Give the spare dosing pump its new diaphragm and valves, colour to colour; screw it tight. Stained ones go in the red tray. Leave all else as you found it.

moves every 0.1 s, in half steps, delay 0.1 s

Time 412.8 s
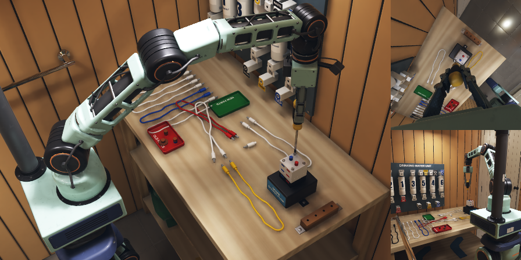C545 R551719483500600500485500401028e468643451

R500508500500586500500
R501508502498606501500
R501508502498612501500
R501508502498612501500
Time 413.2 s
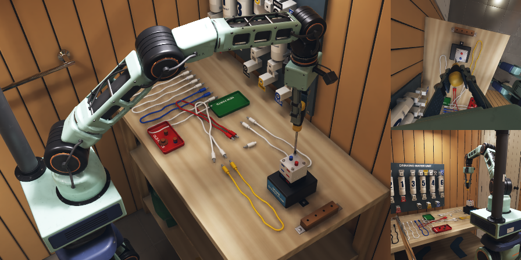C545 R550719483500600501437501422028e467642453

R501508502500610500500
R501508502500610500500
R501508502500610500500
R502508504501612502500
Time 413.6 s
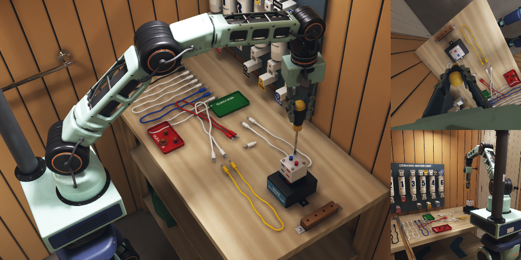C545 R550719483501600500400501504028e466641459

R502508504501610502500
R502508504500610500500
R502508504500612500500
R501508502500612500500
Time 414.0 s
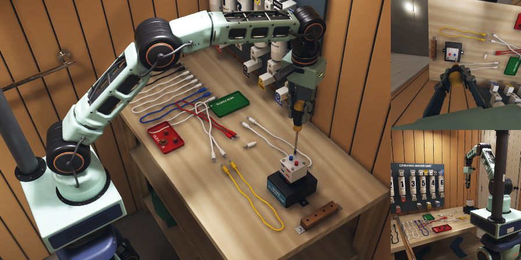C545 R550719483500600500435500576028e465642463

R501508502500612500500
R501508502500610500500
R502508504500608500500
R502506504500612500500
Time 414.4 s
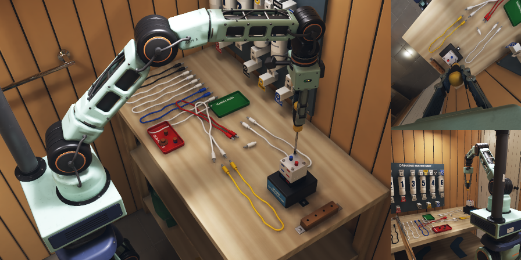C545 R550720483500600500512500599028e464642466

R501506502500612500500
R503506501500610500500
R501506502500610500500
R501506502500608500500e494506527
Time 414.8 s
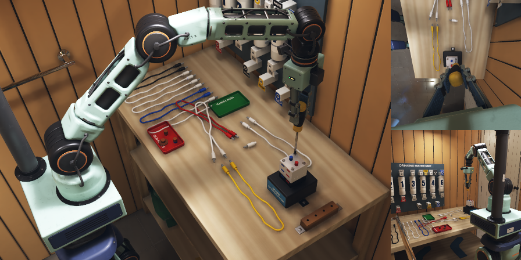C545 R550720483500600500581500558028e464643470

R502506504500610500500
R502506504498612501500
R502506504498610501500
R501506502500610500500
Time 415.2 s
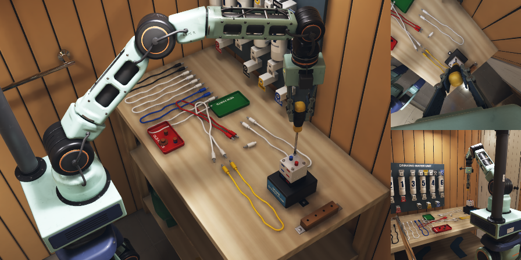C545 R550720483500600500598500480028e463645475

R501506502500604500500
R501506502500564500500
R502506504499522498500
hold
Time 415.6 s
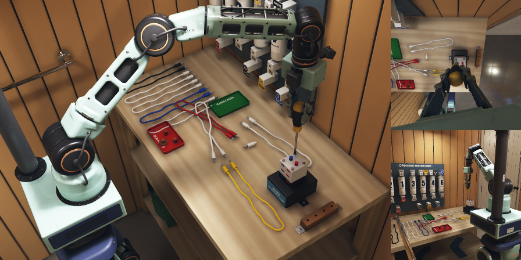C545 R550720483500600500570500428028e463646477

hold
R503494501500500500500
R501484502500492500500
R500484500499454498500
